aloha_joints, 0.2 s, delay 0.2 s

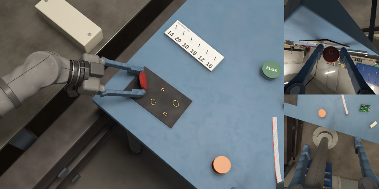R joints 114 38 -96 121 -104 107 -145, 400 -115 1088, 0 0 -100, 22 -98 0, 124. L joints 26 53 -39 87 127 -49 123, 589 240 828, 44 -77 -47, 87 50 0, 48. Camera 301 82 1653, 30 15 -94, 45 -89 0
[0.446, 0.918, -0.685, 1.522, 2.210, -0.861, 2.145, 0.39, 1.981, 0.659, -1.668, 2.111, -1.808, 1.867, -2.524, 1.00]

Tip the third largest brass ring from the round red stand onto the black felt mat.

[0.419, 0.889, -0.651, 1.499, 2.258, -0.862, 2.078, 0.29, 1.981, 0.659, -1.668, 2.111, -1.808, 1.868, -2.524, 1.00]
